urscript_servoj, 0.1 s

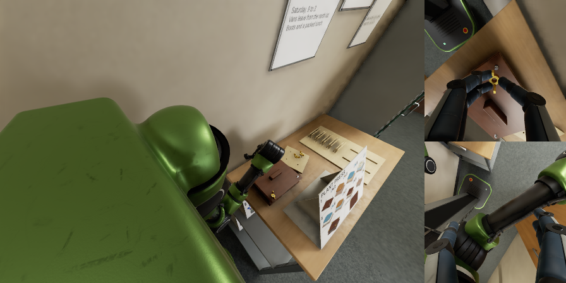R joints 23 83 133 -20 108 18, 235 -245 1355, 1 0 -100, 60 -80 1, 126, tips 0 -75 146, 12 74 147, -12 74 147. L joints 14 6 128 -25 -105 -149, 448 352 904, -4 -6 -100, 52 85 -7, 8, tips 0 14 146, 12 -12 147, -12 -11 146. Torso joints 548. Base. Head 66 46. Camera 66 73 1556, 28 64 -72, 91 -41 0
servoj([0.3969, 1.4409, 2.3244, -0.3542, 1.8852, 0.3100]) # right
rq_move(0) # right
set_thumb([0.000, -0.075, 0.146]) # right
set_index([0.012, 0.074, 0.147]) # right
set_middle([-0.012, 0.074, 0.147]) # right
servoj([0.2455, 0.0989, 2.2422, -0.4410, -1.8315, -2.5964]) # left
rq_move(239) # left
set_thumb([0.000, 0.014, 0.146]) # left
set_index([0.012, -0.012, 0.147]) # left
set_middle([-0.012, -0.011, 0.146]) # left
set_torso([0.548])
set_base([0.000, 0.000, 0.0000])
set_head([1.1517, 0.8007])

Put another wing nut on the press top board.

servoj([0.2686, 0.0744, 2.2476, -0.4221, -1.8147, -2.6024]) # left
rq_move(255) # left
set_thumb([0.000, 0.008, 0.144]) # left
set_index([0.012, -0.005, 0.144]) # left
set_middle([-0.012, -0.008, 0.145]) # left
set_base([0.000, 0.000, -0.0001])
